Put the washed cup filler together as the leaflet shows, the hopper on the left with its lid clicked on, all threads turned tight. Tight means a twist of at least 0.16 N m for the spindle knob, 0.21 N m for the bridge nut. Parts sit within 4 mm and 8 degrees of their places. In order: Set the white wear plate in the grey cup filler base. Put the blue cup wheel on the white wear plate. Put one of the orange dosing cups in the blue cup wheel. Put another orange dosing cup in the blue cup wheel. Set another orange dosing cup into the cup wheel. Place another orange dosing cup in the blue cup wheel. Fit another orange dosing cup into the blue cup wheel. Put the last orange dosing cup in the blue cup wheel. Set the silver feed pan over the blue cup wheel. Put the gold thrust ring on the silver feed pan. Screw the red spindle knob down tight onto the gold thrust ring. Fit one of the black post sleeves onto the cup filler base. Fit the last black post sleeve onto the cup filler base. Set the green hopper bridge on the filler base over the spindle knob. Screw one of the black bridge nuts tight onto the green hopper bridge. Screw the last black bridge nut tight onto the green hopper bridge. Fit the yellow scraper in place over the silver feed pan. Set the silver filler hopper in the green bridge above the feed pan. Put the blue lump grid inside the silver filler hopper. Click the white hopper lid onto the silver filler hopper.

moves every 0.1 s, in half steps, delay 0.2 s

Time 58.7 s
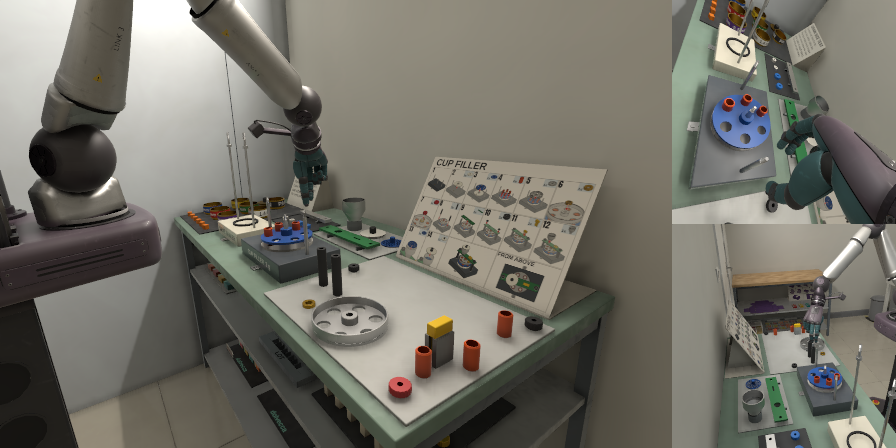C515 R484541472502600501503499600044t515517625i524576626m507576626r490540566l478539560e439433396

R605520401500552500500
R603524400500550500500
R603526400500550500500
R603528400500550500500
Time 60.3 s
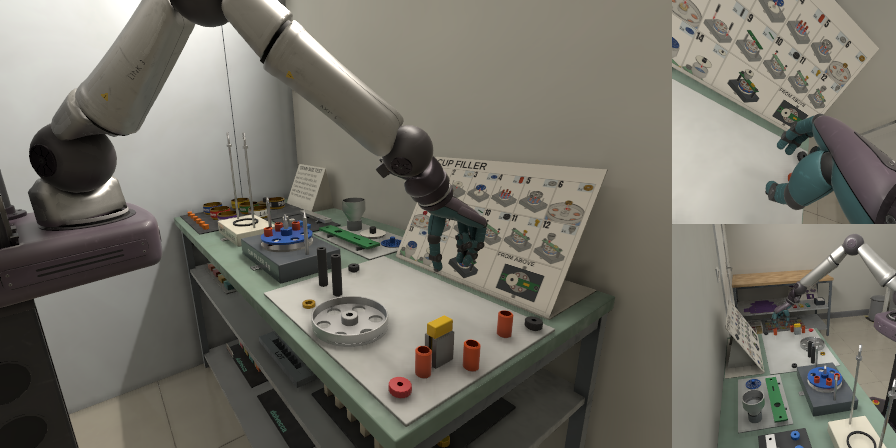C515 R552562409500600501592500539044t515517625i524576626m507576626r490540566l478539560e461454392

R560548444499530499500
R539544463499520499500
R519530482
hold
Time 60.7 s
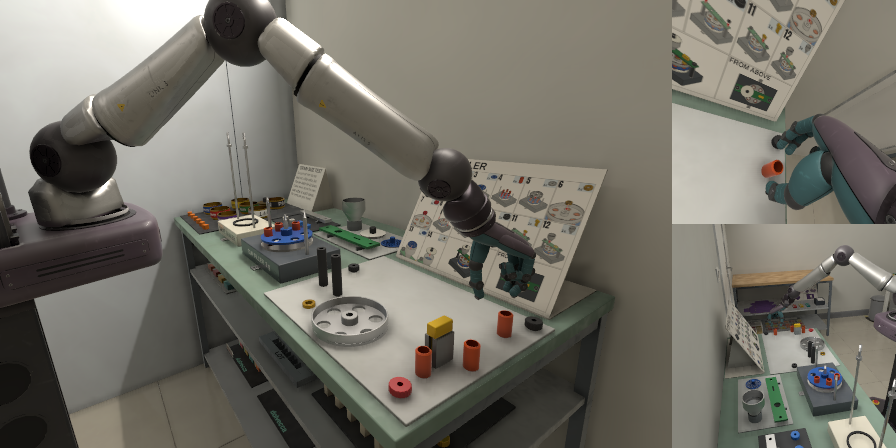C515 R566570396500600501599500517044t515517625i524576626m507576626r490540566l478539560e469466397

hold
hold
hold
R497498500
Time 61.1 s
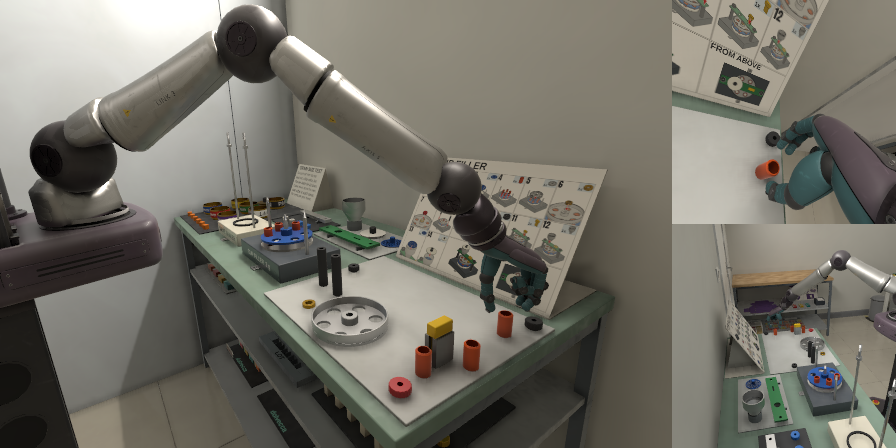C515 R569574394500600500599500512044t515517625i524576626m507576626r490540566l478539560e472470398

hold
hold
R496496501
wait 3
R497498500
hold
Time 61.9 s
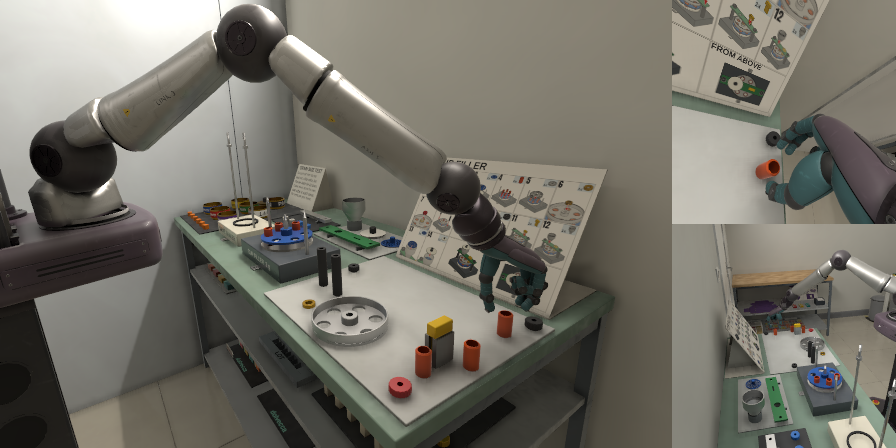C515 R569574394500600500599500512044t515517625i524576626m507576626r490540566l478539560e471470398

R497502500t500506500i500494500m500494500
R497518500500502500500
R497534500i500494500m500494500
R496538501t500505500i500494500m500493500
R497530500t500505500i500494500m500494500
R497518500t500505500i500494500m500493500
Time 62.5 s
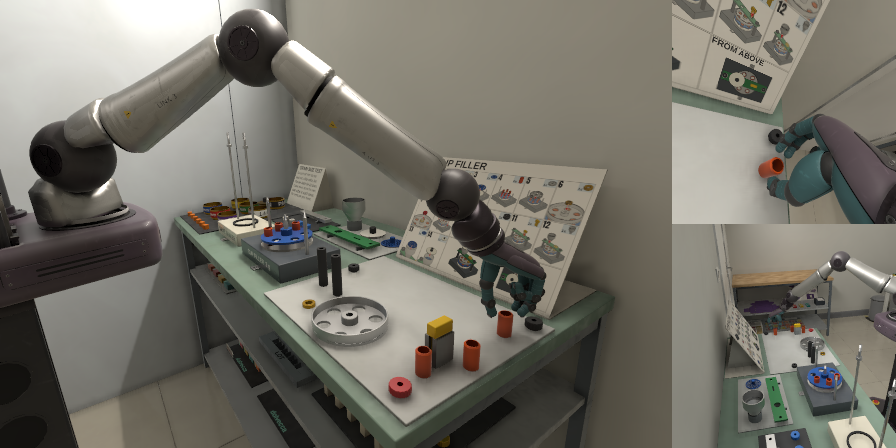C515 R569578394500600500599500512032t515522625i524569626m507570626r490540566l478539560e472471398

Rt499505499i500494499m500493499
Rt499505499i500494499m500493499
Rt499500500i500494500m500496500
Rt500503499i500499500m500498499
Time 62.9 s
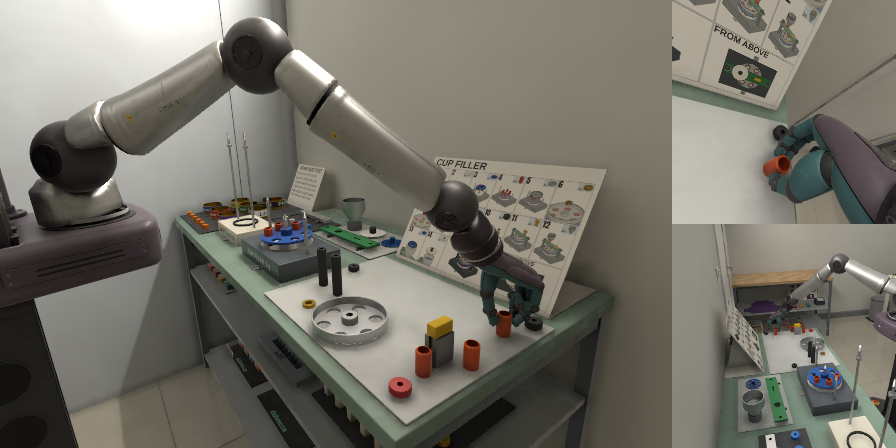C515 R569581394500600500599500512019t515528624i524562625m507561626r490540566l478539560e473474397

Rt501509498i499499499m499497498r500500499l501500498
Rt502515496i499498498m499495497r500500497
Ri499495498l501501497
Ri499494498m500493497r500500497
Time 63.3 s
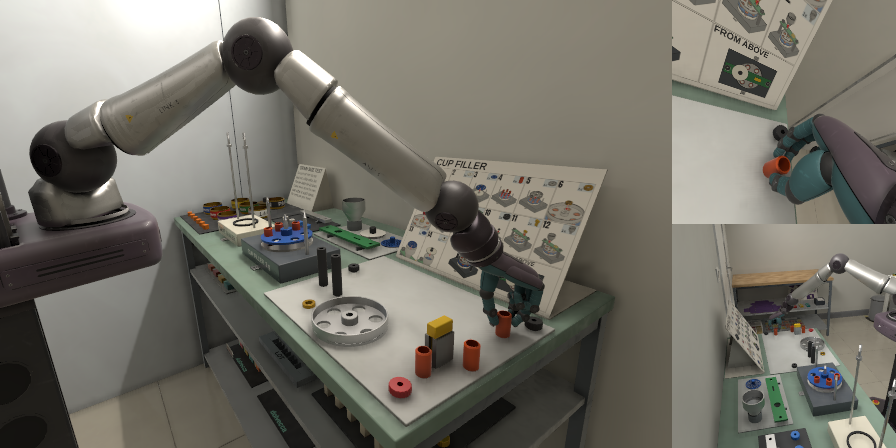C515 R569581394500600500599500511018t515527624i524561625m507560626r490540566l478539559e473474397

Rt500512497i499493498r500500497l501500497
R497488503r500500497l500500498
R493472504r500500497l500500498
R481452515r500501497l500500498
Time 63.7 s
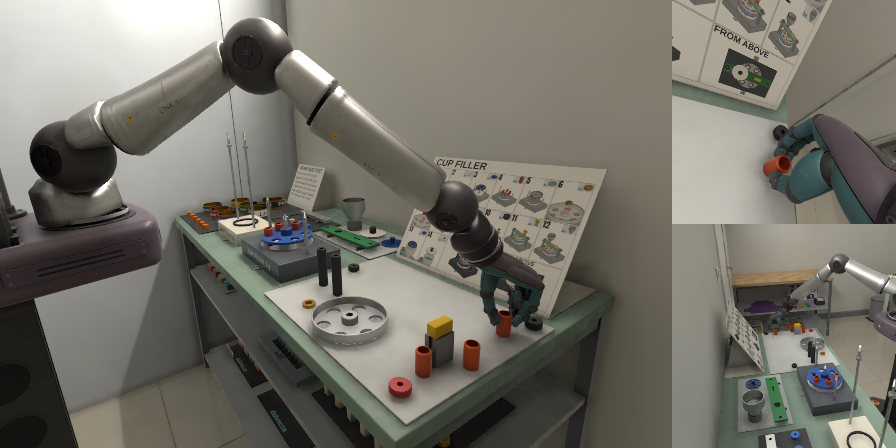C515 R569581394500600500599500511016t516529624i524561625m506560625r490540561l479540556e473474397

R461434531
R441426551r500501498l500501498
R425422566
R412424575
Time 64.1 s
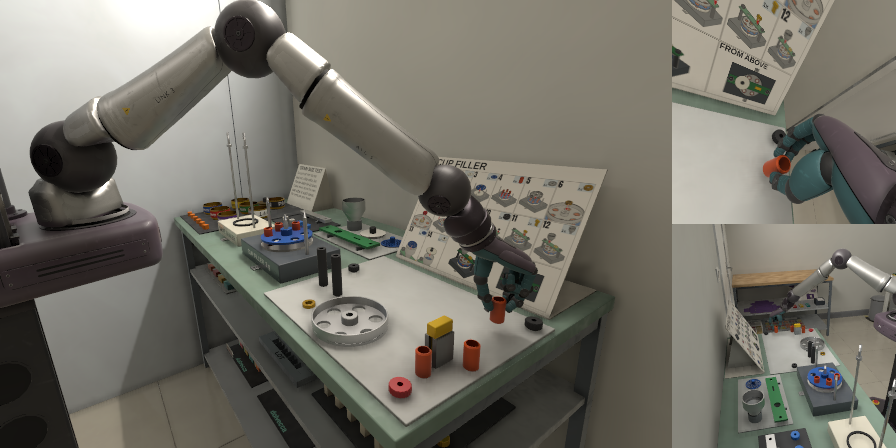C515 R566575396500600500599500511016t515529624i524561625m506560625r490541558l479540553e471468398

R406428581r499501499l500501499
R401434582
R400438583
R398442585r500501499
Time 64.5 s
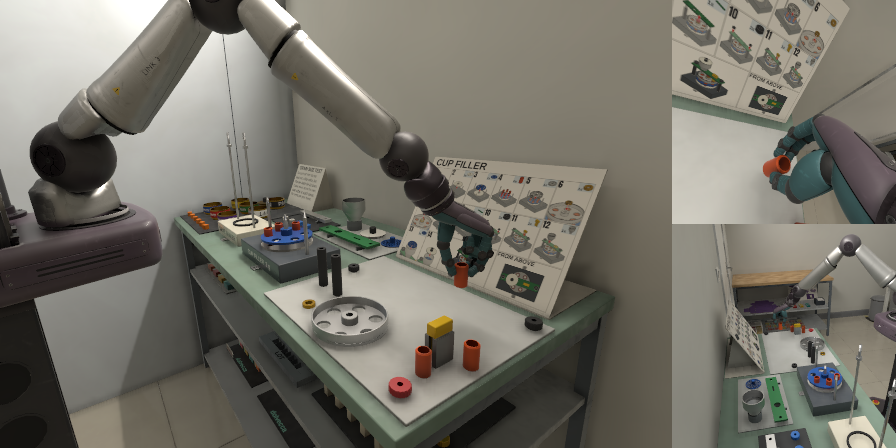C515 R554563407501600500599499511016t515529624i524561625m506560625r490541557l478541552e461452404

R397444586500498500500
R396448588
R396450588
R397452589
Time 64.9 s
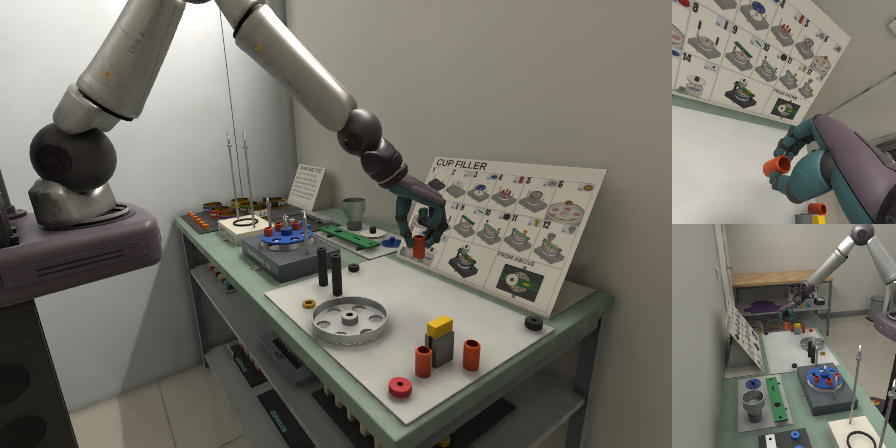C515 R538554421501600500599499512016t515529624i524561625m506560625r490543556l478542551e449439413

R397454589
R395458590
R394462589
R394466589
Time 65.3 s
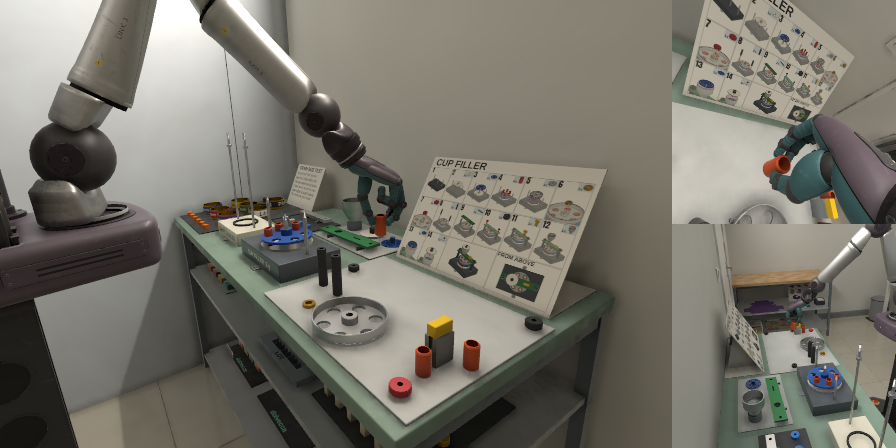C515 R521546436501600500599499512016t515529624i524561625m506560625r490543556l478542551e434430425

R397468589
R395472590499498501500e384490560
R394476592e384496549
R394480592e383500542
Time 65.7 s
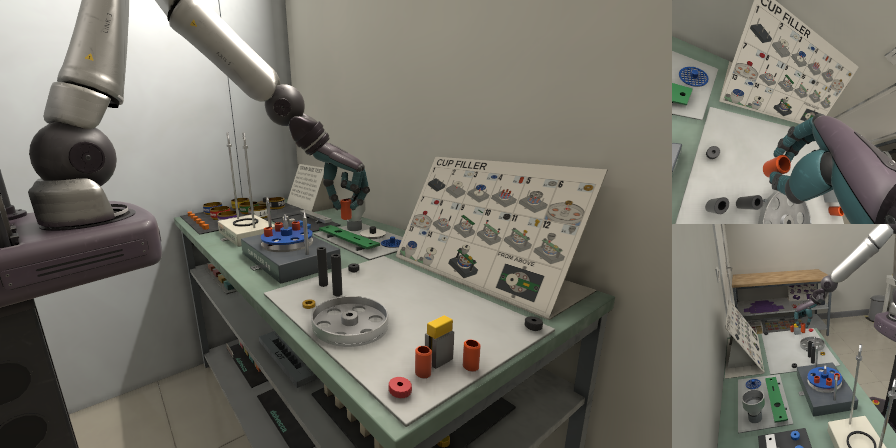C515 R503540452501600500599499512016t515529624i524561625m506560625r490543556l478542551e416426437

R393486593e381510543
R393494593e381518546
R391502594e381526546
R391514592e387534546
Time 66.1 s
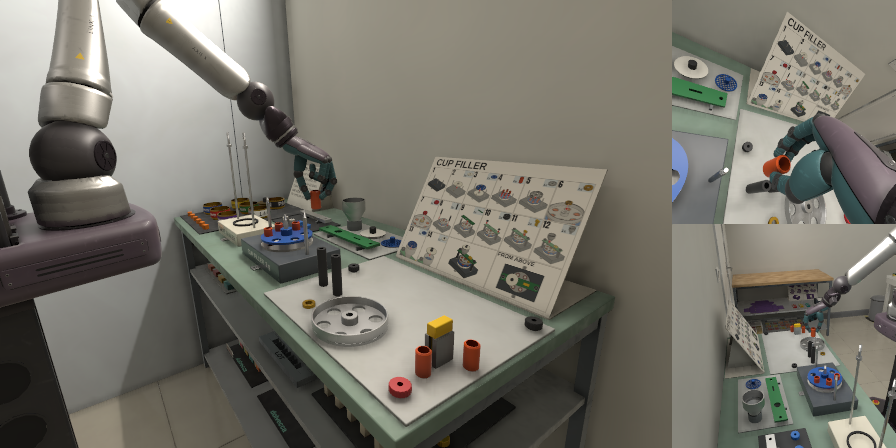C515 R488537465500600499599500513016t515529624i524561625m506560625r490543556l478542551e397426445

R394530589e395544549
R404552582e413552557
R419576568e437558565
R438590551500498500500e464558567
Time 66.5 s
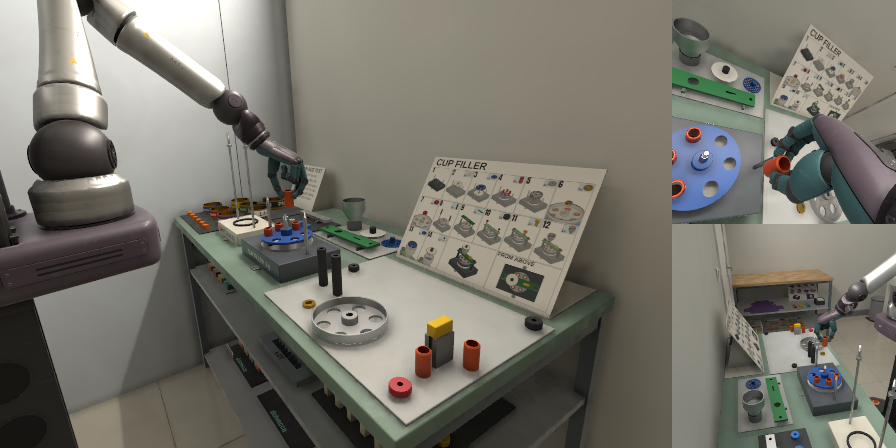C515 R471539480500600499599500513016t515529624i524561625m506560625r490543556l478542551e379431453

R461594531e491552563
R478584515e508544555
R493570504e518534546
R497550500t499512497e517524533
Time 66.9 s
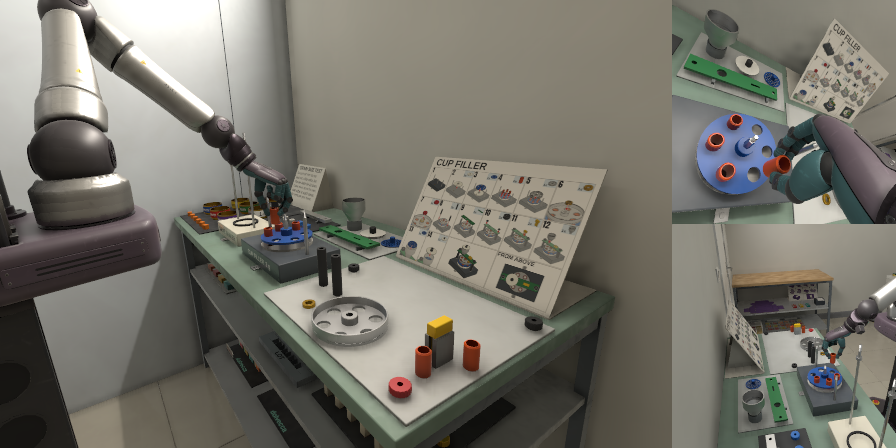C515 R459554490501600499599499513016t515529624i524561625m506560625r490543556l478542551e370441463

Re512514519
R499512499
hold
hold
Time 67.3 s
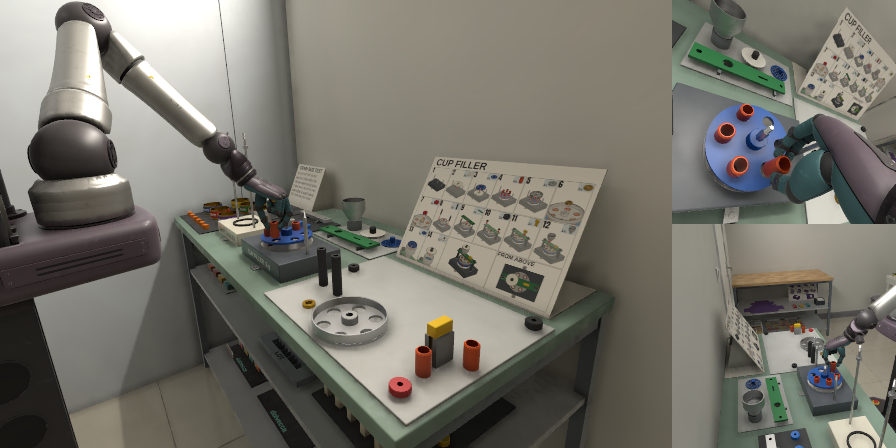C515 R458562490501600499599500513016t514529624i524560625m506560625r490543556l478542551e373445469

R500500497
hold
R502500496
R503502497
R503508497
R503514497t501513497i499495499
